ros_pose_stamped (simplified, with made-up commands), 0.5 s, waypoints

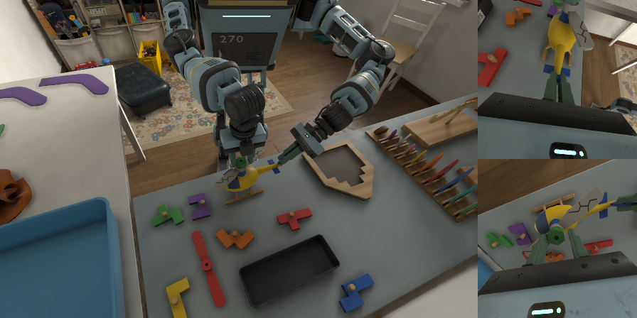R 664 -44 149, 0 0 -100, -22 98 0, 42. L 613 99 87, 24 -73 -64, -95 -31 -1, 6. Base. Camera 1082 -90 686, -62 5 -78, 6 100 2
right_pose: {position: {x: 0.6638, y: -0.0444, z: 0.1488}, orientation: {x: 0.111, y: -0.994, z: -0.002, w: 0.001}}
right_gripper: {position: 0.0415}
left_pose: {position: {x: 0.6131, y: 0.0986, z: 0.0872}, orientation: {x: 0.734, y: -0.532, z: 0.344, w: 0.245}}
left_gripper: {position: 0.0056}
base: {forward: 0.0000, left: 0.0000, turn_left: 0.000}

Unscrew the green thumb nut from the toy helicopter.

right_pose: {position: {x: 0.6633, y: -0.0455, z: 0.1480}, orientation: {x: -0.136, y: -0.991, z: 0.000, w: 0.006}}
left_pose: {position: {x: 0.6136, y: 0.0984, z: 0.0869}, orientation: {x: 0.736, y: -0.529, z: 0.341, w: 0.247}}
left_gripper: {position: 0.0002}
